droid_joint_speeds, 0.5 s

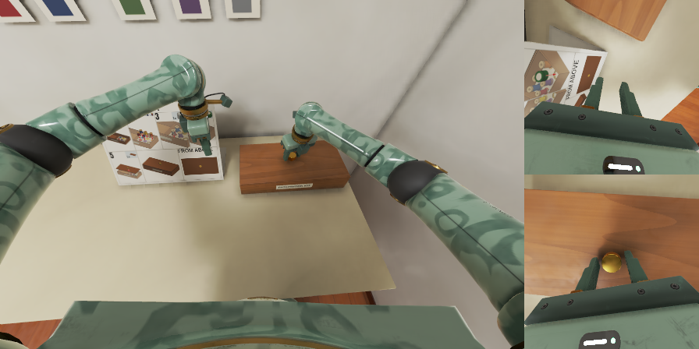R joints 68 16 -65 65 82 -95 49, 610 -110 95, 21 9 -97, 37 -93 0, 46. L joints 83 32 -74 86 119 -121 19, 534 177 208, 0 1 -100, -96 -27 0, 30. Torso joints 345. Base. Head 1 53. Camera 138 1 593, 60 1 -80, 1 -100 0

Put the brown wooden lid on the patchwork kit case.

[0.05, 0.03, 0.02, 0.08, 0.08, -0.11, 0.06, 0.59, 0.00, 0.00, 0.00, 0.00, 0.00, 0.00, 0.00, 0.72, 0.000, 0.000, 0.000, 0.000, 0.00, 0.00]
